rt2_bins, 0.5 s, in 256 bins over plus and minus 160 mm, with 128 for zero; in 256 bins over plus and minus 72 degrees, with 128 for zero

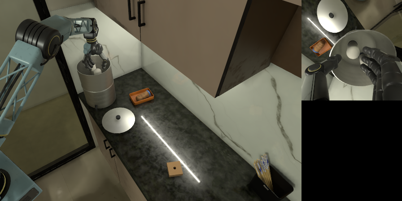R 874 285 341, 0 0 -100, -44 90 0, 59, tips 0 -42 176, 30 39 178, 0 40 178, -30 39 178. Camera 161 -621 1141, 58 39 -72, 56 -83 1

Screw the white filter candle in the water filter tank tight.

0 127 132 116 128 128 195 158 128 128 128 128 128 128 128 128 128 128 128 128
